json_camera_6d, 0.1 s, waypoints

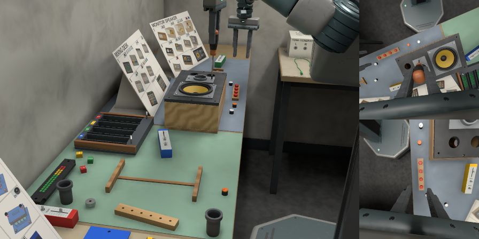R 277 -292 1793, -1 91 42, -94 -16 31, 46. L 134 -314 1570, -1 91 42, -41 38 -83, 29. Base. Camera 1451, 1 -91 -42
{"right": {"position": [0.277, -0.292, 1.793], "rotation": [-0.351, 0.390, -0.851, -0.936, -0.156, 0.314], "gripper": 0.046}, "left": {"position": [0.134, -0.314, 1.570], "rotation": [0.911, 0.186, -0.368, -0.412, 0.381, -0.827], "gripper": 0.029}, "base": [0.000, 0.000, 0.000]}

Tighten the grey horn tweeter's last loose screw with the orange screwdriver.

{"right": {"position": [0.277, -0.292, 1.793], "rotation": [-0.351, 0.388, -0.852, -0.936, -0.158, 0.313], "gripper": 0.046}, "left": {"position": [0.133, -0.312, 1.569], "rotation": [0.337, 0.402, -0.851, -0.941, 0.136, -0.309], "gripper": 0.000}, "base": [0.000, 0.000, 0.000]}
